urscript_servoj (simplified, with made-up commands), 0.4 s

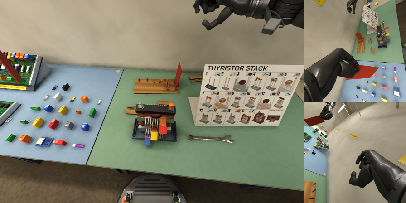R joints 128 54 -118 89 4 32 91, 576 -155 417, 47 57 -68, 19 68 71, 17, tips 17 25 107, 17 69 108, 6 44 75, -10 40 66, -21 39 59. L joints 122 67 -71 74 119 -108 -34, 406 405 456, 0 0 -100, -50 87 0, 0, tips 15 -40 123, 20 -52 126, 5 -51 124, -13 -47 122, -27 -49 109. Torso joints 260. Base. Head 0 48. Camera 104 1 563, 62 0 -79, 0 -100 0
right: servoj([2.2358, 0.9470, -2.0603, 1.5464, 0.0784, 0.5545, 1.5907])
right: rq_move(210)
right: set_thumb([0.017, 0.025, 0.107])
right: set_index([0.017, 0.069, 0.108])
right: set_middle([0.006, 0.044, 0.075])
right: set_ring([-0.010, 0.040, 0.066])
right: set_little([-0.021, 0.039, 0.059])
left: servoj([2.1378, 1.1653, -1.2477, 1.2967, 2.0771, -1.8853, -0.6006])
left: rq_move(255)
left: set_thumb([0.015, -0.040, 0.123])
left: set_index([0.020, -0.052, 0.126])
left: set_middle([0.005, -0.051, 0.124])
left: set_ring([-0.013, -0.047, 0.122])
left: set_little([-0.027, -0.049, 0.109])
set_torso([0.260])
set_base([0.000, 0.000, 0.0000])
set_head([-0.0002, 0.8369])

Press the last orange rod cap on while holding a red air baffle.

right: servoj([2.1205, 0.8254, -1.9977, 1.6195, 0.4101, 0.0171, 1.5232])
right: set_thumb([0.018, 0.024, 0.106])
right: set_ring([-0.010, 0.040, 0.065])
left: servoj([2.1358, 1.1663, -1.2482, 1.2980, 2.0775, -1.8838, -0.6012])
left: set_thumb([0.014, -0.063, 0.113])
left: set_index([0.019, -0.034, 0.118])
left: set_middle([0.005, -0.047, 0.122])
left: set_ring([-0.012, -0.044, 0.120])
left: set_little([-0.027, -0.050, 0.109])
set_base([0.000, 0.000, 0.0004])
set_head([0.0018, 0.8369])
